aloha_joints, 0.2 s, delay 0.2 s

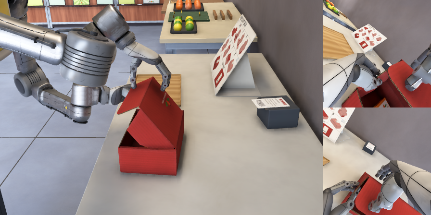R joints 71 24 -82 117 36 -99 108, 549 67 199, -1 0 -100, 100 -6 -1, 77, tips 11 3 134, 25 96 135, 7 97 135, -11 97 131. L joints -5 13 -41 103 -68 -52 161, 549 112 117, 86 -44 -26, -46 -89 -1, 0, tips 17 -44 134, 26 -59 136, 8 -59 135, -10 -53 129. Torso joints 809. Base. Camera 653 -1010 627, -6 90 -43, 100 5 -3
[-0.096, 0.235, -0.715, 1.804, -1.190, -0.915, 2.802, 0.00, 0.017, -0.044, 0.134, 0.026, -0.059, 0.136, 0.008, -0.059, 0.135, -0.010, -0.053, 0.129, 1.236, 0.418, -1.437, 2.036, 0.625, -1.722, 1.887, 0.74, 0.011, 0.003, 0.134, 0.025, 0.096, 0.135, 0.007, 0.097, 0.135, -0.011, 0.097, 0.131, 0.809, 0.000, 0.000, 0.000]

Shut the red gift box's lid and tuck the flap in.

[-0.094, 0.240, -0.716, 1.804, -1.162, -0.909, 2.783, 0.00, 0.018, -0.079, 0.116, 0.020, -0.034, 0.123, 0.006, -0.046, 0.129, -0.011, -0.051, 0.128, 1.206, 0.418, -1.415, 1.905, 0.697, -1.600, 1.803, 0.74, 0.011, 0.004, 0.134, 0.025, 0.096, 0.135, 0.006, 0.096, 0.135, -0.011, 0.097, 0.131, 0.808, 0.000, 0.000, 0.000]
